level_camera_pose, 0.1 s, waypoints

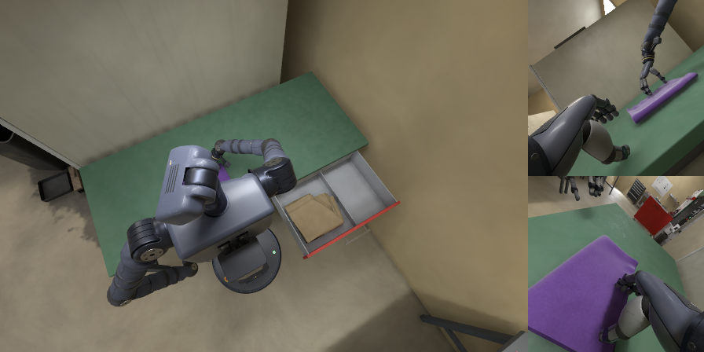R -295 1324 570, -1 100 0, -85 -1 -52, 83, tips 15 -2 125, 21 96 126, 4 96 125, -12 96 122, -28 96 107. L -373 1290 238, -18 70 69, 17 72 -67, 56, tips 15 -11 124, 21 -82 125, 4 -82 125, -13 -83 121, -28 -85 109. Base. Camera 2183, 1 92 38, 100 -1 0
R426831392499600500415499448083t500500500i500500500m500500500r500500500l500500500 L407822310482570569517572433056t500500500i500500500m500500500r500500500l500500500 B500500500

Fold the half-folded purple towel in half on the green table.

R426833392499600500414499449083m500501500l500501499 L407822309481570569517572433056t500499500m500501500r500501500l500501500
